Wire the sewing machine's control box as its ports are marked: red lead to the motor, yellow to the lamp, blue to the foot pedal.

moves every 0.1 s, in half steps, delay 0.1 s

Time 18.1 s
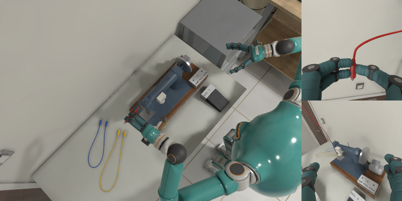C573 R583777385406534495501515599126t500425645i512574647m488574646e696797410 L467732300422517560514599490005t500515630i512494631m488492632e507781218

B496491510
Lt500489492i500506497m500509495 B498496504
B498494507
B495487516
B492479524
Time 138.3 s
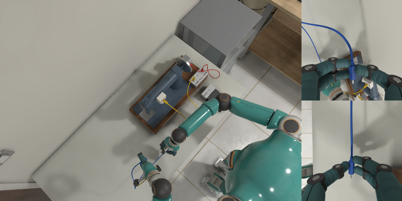C573 R504858284472593479427493568005t500488645i512509646m488511646e579812342 L474787265462578549468439572006t500513629i512490630m488490630e504772169

R517448518482506524500 L520520548499534512500
R520444524484508523500 L524524551501534511500
R524442528482508522500e551506551 L528528551501536511500
R528440536482510522500 L532530554501536511500
R533440546483512519500 L537534555501534513500
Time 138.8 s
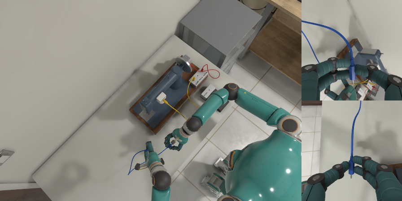C573 R508842289449579466434489574005t500488645i512509646m488511646e592815357 L481793279472575560501438578006t500513629i512490630m488490630e498779176

R535440556483514519500 L544538557503534512500
R539440564483516519500 L548538555503534512500
R542442571484516518500 L551538553503534512500
R544446574485516516500 L555536551505532511500
R545448578487518515500e589496538 L556538549505532511500
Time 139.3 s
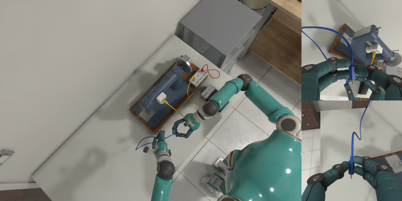C573 R518825305431562463447491584005t500488645i512509646m488511646e611818370 L493803295485571568533438571006t500513629i512490630m488490630e492789186

R547454582487518515500e592494532 L556536544507530510500
R546458584488518512500 L555534543508528507500
R547464586488520512500 L559534541509528509500
R547468586491520513500 L558530539510526511500e496528533
R545474587492520511500 L560528538511526510500
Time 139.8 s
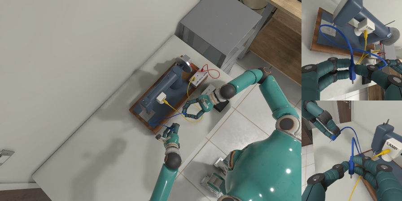C573 R531812328418548470464496593005t500488645i512509646m488511646e637817379 L509813308499566575557439555006t500513629i512490630m488490630e490800197

R547476591492522511500 L562526537511526510500
R547482591493524512500 L562528537511524510500
R544486590493524512500 L561524540514524511500
R544492594494526511500 L563524539517526512500
R544498594494528511500 L564522538519526513500
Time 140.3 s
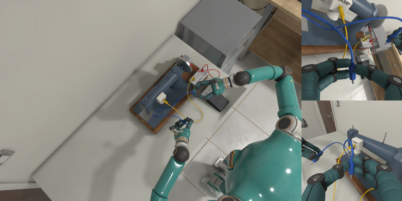C573 R543806354408537485484500599005t500488645i512509646m488511646e662816378 L526820319511558581574441532006t500513629i512490630m488490630e490809207

R542508589497530512500 L563520541521524512500
R537516584497530512500 L562518542524524513500
R533522575499530512500 L554514541525524515500
R527528567500530513500 L550512541525522515500
R522534556501532513500 L546510540527520516500e515530533
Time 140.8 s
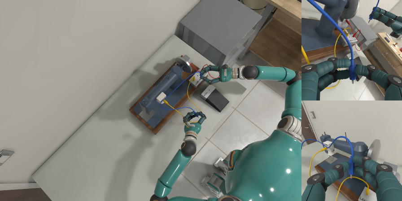C573 R554808378404526510512503599005t500488645i512509646m488511646e679821372 L543825331524543587586449501006t500513629i512490630m488490630e493822218

R518540547503530512500 L538508539527518516500
R511544537503530512500 L533506538527516516500
R506546526503528512500 L528506536527516516500
R501546517505528511500 L522508534530514517500
R501546511506528513500 L519506531530512517500
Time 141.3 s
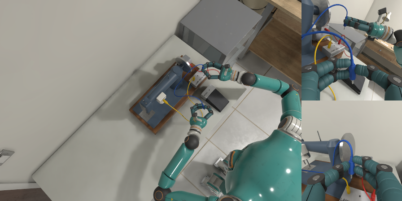C573 R558819391408514537538504592005t500488645i512509646m488511646e678844360 L554827342535525590591467475006t500513629i512490630m488490630e497829226

R498546505506526513500e460586419 L515508526530512517500
R496548502507526510500e455576413 L511510524531512519500
R492554497511528506500e448572403 L508518523532510516500e518526509
R493552494513526500500 L505524520529506515500e523536507
R496534495508516498500 L501518511518502509500e514522502
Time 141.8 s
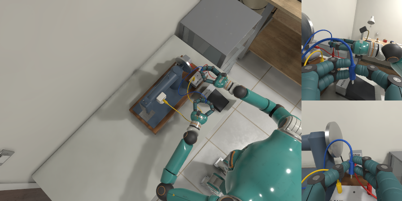C573 R557832393420502560560503580005t500488645i512509646m488511646e666867337 L558830350542505590590493458006t500513629i512490630m488490630e501835230

Le504506500
hold
hold
hold
R500510500502500499500
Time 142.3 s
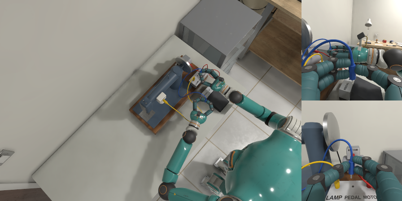C573 R557836392424500565565500576005t500488645i512509646m488511646e662871330 L558832351543500590590500457006t500513629i512490630m488490630e503838230

R500520500
R500526500504500498500
R500526500
R500524500505500497500
R497522504509500496500
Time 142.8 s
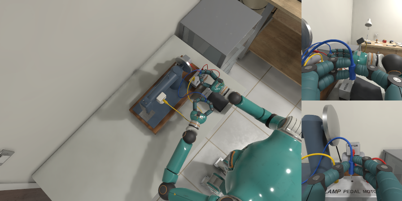C573 R557841392424500565565498576005t500488645i512509646m488511646e663872326 L558832351543500590590500457006t500513629i512490630m488490630e503838230

R491514509
R488506512
R491500509
hold
hold
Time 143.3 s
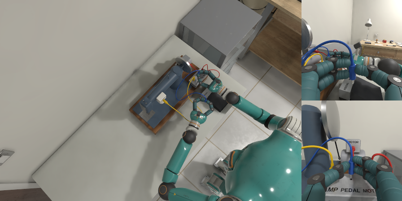C573 R555844394424498565565493576005t500488645i512509646m488511646e662872326 L558832351543500590590500457006t500513629i512490630m488490630e503838230

hold
hold
R500500500502500499500
R500502500
R498506501
R498510501
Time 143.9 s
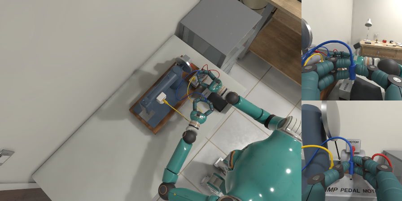C573 R555845394424498565565493576005t500488645i512509646m488511646e662872326 L558832351543500590590500457006t500513629i512490630m488490630e503838230

R500512500
R500516500
R501512502
R501510502 L501500502
hold
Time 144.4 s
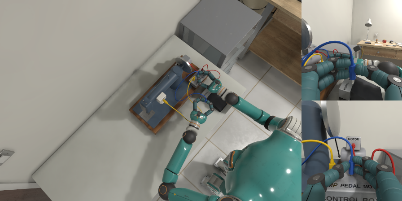C573 R555847394424498565565492576005t500488645i512510646m488511646e662873324 L558832351543500590590500457006t500513629i512490630m488490630e503838230

hold
R500510500t500516492i500487494m500487494
R500516500t500520490i500484493m500485493
R500520500496502497500m500484493
R501524502
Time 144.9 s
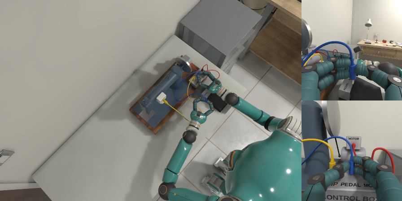C573 R555847394424497565565493576004t500488644i512509646m488511646e662873323 L558832351543500590590500457006t500513629i512490630m488490630e503838230

R501526502496500495500
R502526499
R502524499
hold
R501524502
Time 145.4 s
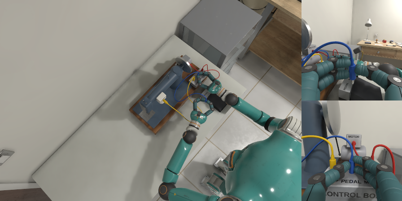C573 R555849393424498565565492576004t500489644i512510647m488511646e662873322 L558832351543500590590500457006t500513629i512490630m488490630e503838230

R501522502
R501516502
R501510502497500499500
R501502502500500500500
R499498503e501498506
R499496503500502500500e501498506
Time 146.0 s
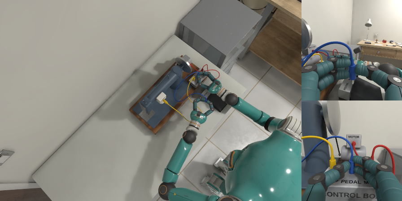C573 R555849393424498565565492576004t500489644i512510647m488511646e662873322 L558832351543500590590500457006t500513629i512490630m488490630e503838230

Re501498502
R501500502
R501502502
R501504502
L500502500
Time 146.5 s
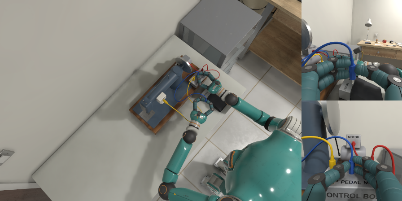C573 R555849394425497566566492575004t500489644i512510647m488511646e662873323 L558832351543500590590500457006t500513629i512490630m488490630e503837230

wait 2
R500502500
R500500500500500500500t500517491i500485493m500485493
Rt500512494i500490495m500490495
Rt500500499i500501499m500500499
Rt500492501i500508500m500507500
Rt500492501i500509500m500508500
Rt500492501i500509500m500508500
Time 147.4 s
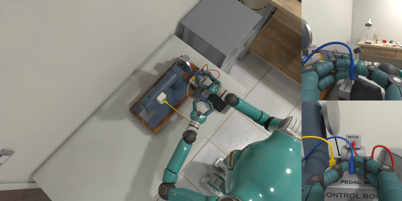C573 R555849394425497566566492575012t500485645i512514646m488514646e662873323 L558832351543500590590500457006t500513629i512490630m488490630e503838230

Rt500497500i500504500m500503500
Rt500499500
R504500498m500501501
R522500481i500501501
R542502463502500499500t500498500i500503500m500503500 L503500501501500502500
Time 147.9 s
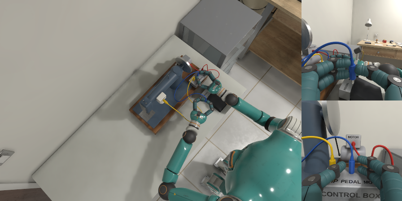C573 R556848393425497566566492575022t500480645i512519646m488519646e662873322 L558832351543500590590500457006t500513629i512490630m488490630e503837230

R559500446513506500500m500502500 L510500507504500509500
R569494439524510500500i500502500 L516500515506500517500e513512518
R580492449523508498500 L526500527503500516500
R592492466519506498500 L535498541501500513500
R599494495514502496500 L538494553500500509500
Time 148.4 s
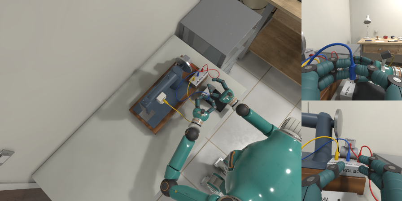C573 R575847379428488569570481569026t500478645i512521646m488521647e674874301 L562832356543502590590511457006t500513629i512490630m488490630e506840235

R601500521509498496500 L536496558498500505500
R596502545503496496500 L533500560496500502500
R588504560496494497500 L526510561496500495500
R573498565489492501500 L519530555496502491500
R561492560483494501500 L514550549496502486500
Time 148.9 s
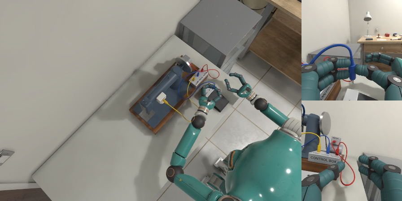C573 R601847389425489566566476571026t500478645i512522647m488521647e699863301 L571833372544504590589510456006t500513629i512490630m488490630e513838251

R540486530477498507500 L506566531498502486500
R522486499475500507500 L500570513499502485500
R508490489483500506500 L496544502501500488500
hold
hold
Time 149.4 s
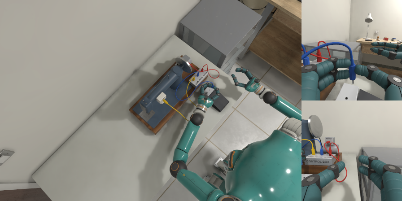C573 R608844394424497565565493576026t500478645i512522647m488521647e711851310 L572847377545500589589500455006t500513629i512490630m488490630e518839257

L500500500
L498504501501500502500
L493520503503500512500
L490534507507500519500
L492538506506500513500
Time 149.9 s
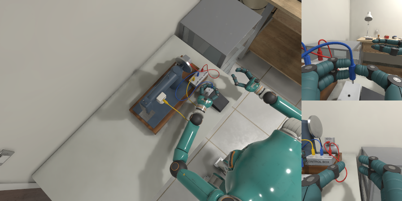C573 R608844394424497565565493575026t500478645i512522647m488521647e711851309 L571850378545501589589506455006t500513629i512490630m488490630e518839257

L496530502
L498518501
hold
hold
hold
L501502497499500503500
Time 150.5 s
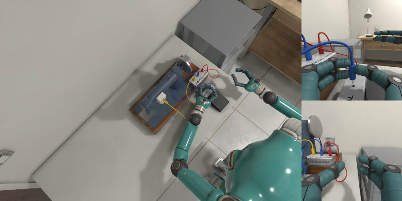C573 R608844394424497565565493575026t500478645i512522647m488521647e711851309 L570855379545501589589510455006t500513629i512490630m488490630e519839258

L501506497
L501508497
L502510499
L500512500
L500514500
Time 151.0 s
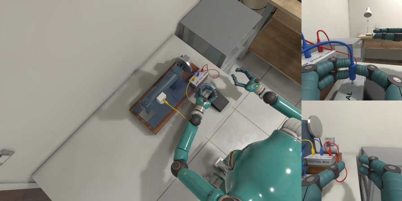C573 R608844394424497565565493575026t500478645i512522647m488521647e711851309 L570857378545501589589511455006t500513629i512490630m488490630e520840258

L500514500
hold
hold
hold
L499512498t500489494i500509496m500509496
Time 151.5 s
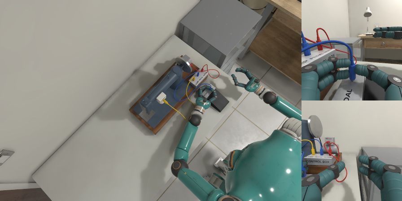C573 R608845394424497565565493575026t500478645i512522647m488521647e711851309 L570858378545501589588511455006t500513629i512490630m488490630e520840258

L499520498496500502500t500484490i500513493m500513493
L498526496t500484489i500514492m500514492
L496530497494500501500t500484489m500515491
L496536495
L496540495493498503500
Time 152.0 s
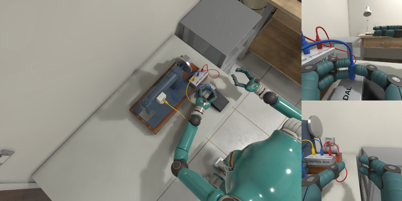C573 R608844393424497565565492575026t500478645i512522647m488521647e711851309 L570859378546502589588510454005t500512629i512490630m488490630e520839258

L496534495
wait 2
L496532495
L496528497
L496522497498500501500
L497516499500500500500
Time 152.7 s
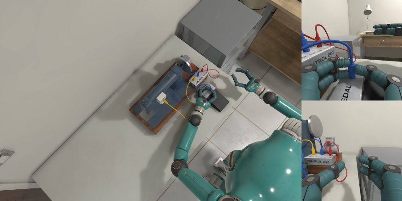C573 R608845393424497565565493575026t500478645i512522647m488521647e711851309 L570860378546504589588511454005t500512629i512490630m488490631e520839258

L498510501501498497500
L498504501
L498498501502500499500
L499498503502500499500
hold
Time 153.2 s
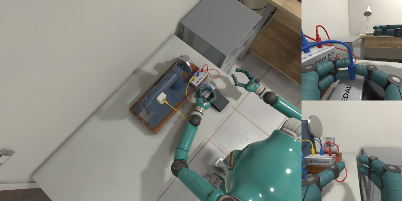C573 R608845394424497565565493575026t500478645i512522647m488521647e711851309 L570860378546502589588510454005t500512629i512490630m488490630e520840258

L498502501
hold
L499504503
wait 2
L500502500
L500502500500500500500
Lt500490493i500509495m500509495
Lt500502498i500497498m500498498
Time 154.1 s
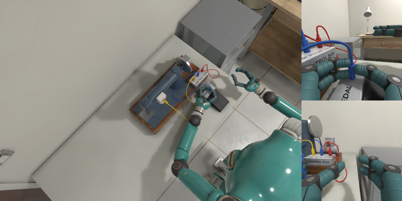C573 R608844394424497565565493575026t500478645i512522647m488521647e711851310 L570860378545501589589510455005t500512629i512490630m488490630e520840258

Lt500510502i500489500m500490500
Lt500510501i500488500m500488500
L500500500t500510501i500490501
Lt500504500i500496501m500496501
Lt500501500m500499500
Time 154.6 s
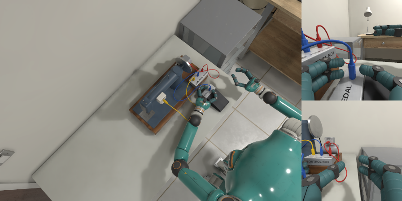C573 R608844394424497565565493575026t500478645i512522647m488521647e711851310 L570860378545501589589510455028t500523630i512479630m488478630e520840258

L498500496t500499500
L487498477
L478496453
L478490431498500501500
L490480418495500503500
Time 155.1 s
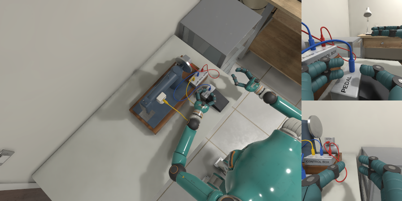C573 R608844394424497565565493575026t500478645i512522647m488521647e711851310 L567859371545502589589510455028t500523630i512478631m488478630e517842252

L497468413484500508500
L499458414476502514500
L498450421470502516500
L495444429468502517500e451444475
L493432433470502516500e445418491
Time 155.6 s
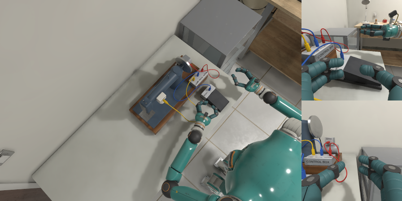C573 R608844394424497565565493575026t500478645i512522647m488521647e711851310 L566849348544525586588510453028t500523630i512478631m488478630e507842233

L488424437472500515500
L484418443475500512500
L481414449482502508500
L479420459489502505500
L479430470495500503500
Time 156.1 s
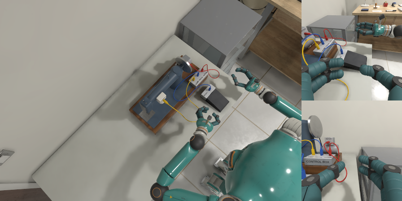C573 R608845394424497565565493575026t500478645i512522647m488521647e711851309 L562827332540547579586509450028t500523630i512478631m488478630e494818230

L488460484
hold
L501500502
hold
L500500500
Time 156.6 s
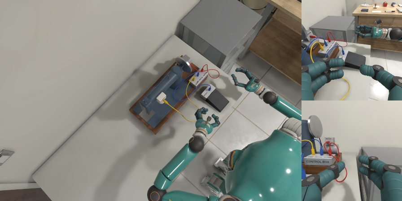C573 R608845394424497565565493575026t500478645i512522647m488521647e711851309 L560820329540548578586509451028t500523630i512478631m488478630e491809227

hold
hold
hold
hold
hold
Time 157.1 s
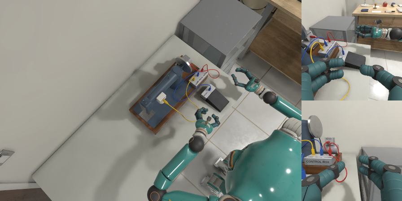C573 R608844394424497565565493575026t500478645i512522647m488521647e711851309 L560820328540548578586509451028t500523630i512478631m488478630e491809227

hold
hold
hold
hold
hold
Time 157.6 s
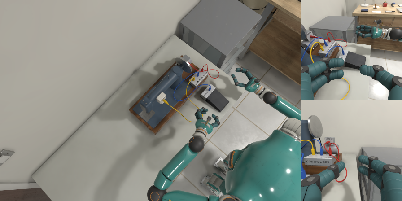C573 R608844394424497565565493575026t500478645i512522647m488521647e711851309 L560820328540548578586509451028t500523630i512478631m488478630e491809227

done
